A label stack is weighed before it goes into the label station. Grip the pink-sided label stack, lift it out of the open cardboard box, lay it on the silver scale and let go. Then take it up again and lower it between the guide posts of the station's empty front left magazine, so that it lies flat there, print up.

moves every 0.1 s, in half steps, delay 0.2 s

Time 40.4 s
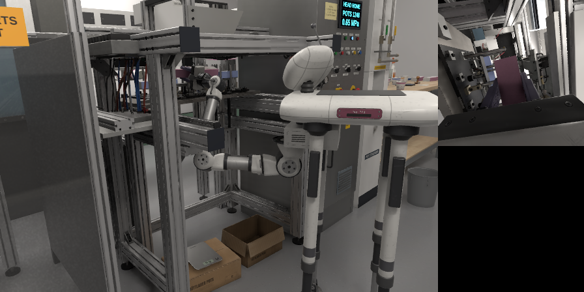C515 R454510659423477560515403481039e482606587

hold
hold
R500498497501500498500
Re502506514
Re503510522
R502498501e504514527
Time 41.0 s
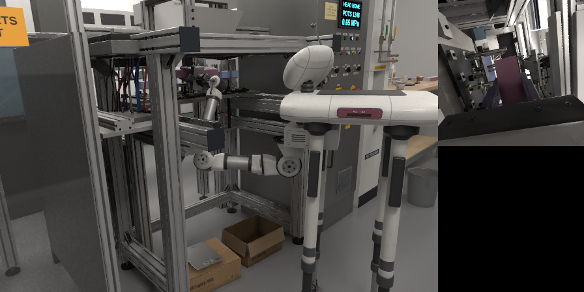C515 R453511659423478560513403481039e482606587

Re502506517
hold
hold
hold
R498492519502502497500
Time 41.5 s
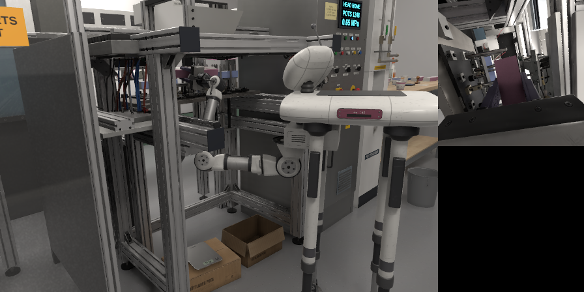C515 R453511658423478560513403481039e483608591

R494486536e499466489
R491474547501502496500e499440476
R484464539499500494500e502420468
R501494498503500500500
hold
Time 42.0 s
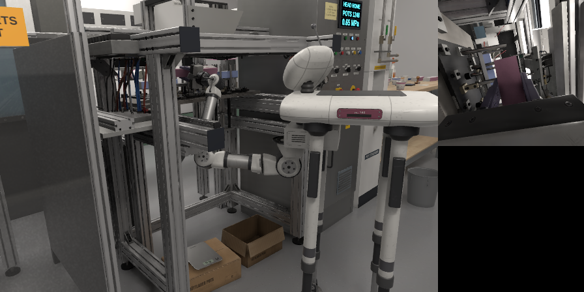C515 R453510664423479560512403481039e483604590

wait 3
R500498500
Re503508518
Re504512524
Re504510524
hold
